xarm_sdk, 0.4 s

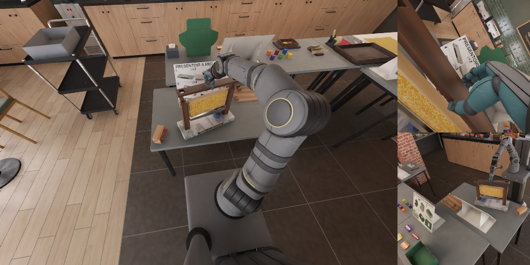R 578 2 329, 13 -11 -99, 95 30 9, 34, tips 13 15 105, 17 61 105, 4 62 105. Base. Camera 9 148 771, 54 -8 -84, -15 -99 0
arm.set_servo_cartesian([578.4, 2.2, 328.5, 174.8, 8.3, 107.0])
arm.set_gripper_position(364)
arm.move_thumb(13.3, 14.6, 104.7)
arm.move_index(17.4, 61.5, 105.0)
arm.move_middle(3.8, 61.9, 105.3)
base.move(0.0, 0.0, 0.0)

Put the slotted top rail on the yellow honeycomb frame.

arm.set_servo_cartesian([580.2, 5.6, 320.2, 174.9, 8.8, 107.5])
arm.set_gripper_position(211)
arm.move_thumb(14.4, 37.3, 99.1)
arm.move_index(17.7, 47.2, 102.0)
arm.move_middle(3.2, 54.3, 103.0)
base.move(-0.1, 0.0, 0.0)
